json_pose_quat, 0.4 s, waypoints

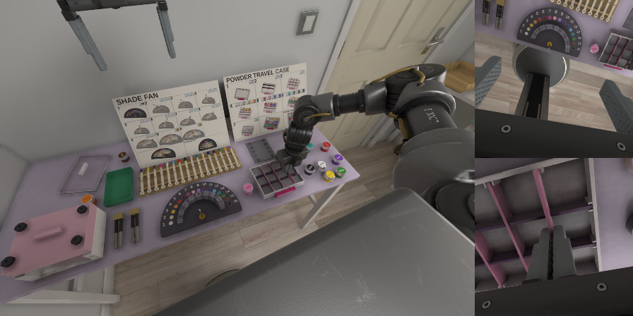R 437 -395 44, -1 0 -100, -4 -100 0, 2. L 513 -8 530, 0 0 -100, 0 -100 0, 110. Base. Camera 118 -31 675, 57 -25 -78, -41 -91 0
{"right": {"position": [0.437, -0.395, 0.044], "rotation": [0.001, -1.000, 0.020, 0.005], "gripper": 0.002}, "left": {"position": [0.513, -0.008, 0.530], "rotation": [0.000, -1.000, 0.000, 0.000], "gripper": 0.110}, "base": [0.000, 0.000, 0.000]}

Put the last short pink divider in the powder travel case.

{"right": {"position": [0.436, -0.395, 0.030], "rotation": [0.000, -1.000, 0.020, 0.001], "gripper": 0.000}, "left": {"position": [0.514, -0.008, 0.530]}}
